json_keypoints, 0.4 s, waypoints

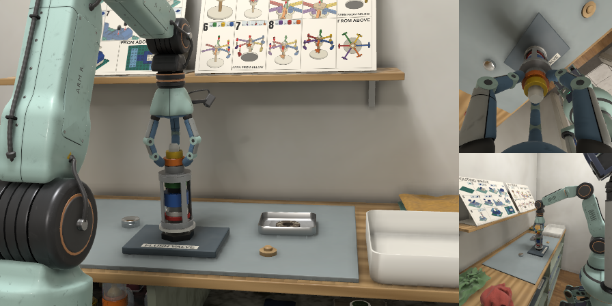R 438 3 202, 0 0 -100, -96 -30 0, 42, tips 0 -29 147, 26 14 147, -25 14 147. Base. Camera -663 -463 450, 94 29 -20, 29 -96 -3
{"arm": {"points": [438.1, 2.5, 321.9, 467.3, 11.8, 201.8, 407.9, -6.5, 202.0], "thumb": [0.0, -28.9, 146.6], "index": [25.6, 13.8, 147.1], "middle": [-25.5, 14.3, 146.7]}, "base": [0.0, 0.0, 0.000]}

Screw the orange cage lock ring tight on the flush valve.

{"arm": {"points": [437.7, 2.2, 321.8, 455.6, 36.6, 201.9, 419.8, -31.0, 201.6], "thumb": [0.0, -35.9, 146.6], "index": [31.4, 17.4, 147.1], "middle": [-31.5, 18.3, 146.7]}, "base": [0.0, -0.1, 0.000]}
